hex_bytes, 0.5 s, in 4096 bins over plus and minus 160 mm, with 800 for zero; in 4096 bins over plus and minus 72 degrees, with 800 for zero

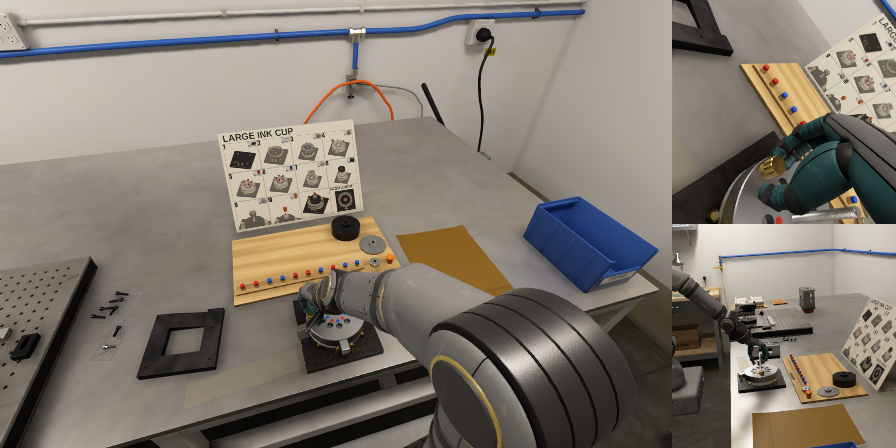R -49 589 390, 1 100 0, -52 0 86, 26, tips 12 21 104, 20 59 106, 5 58 105. Base. Camera 661, 0 65 76, 100 0 0

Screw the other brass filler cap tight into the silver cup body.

7F98168077FE8074E5B17800800800800800800800800800800800800
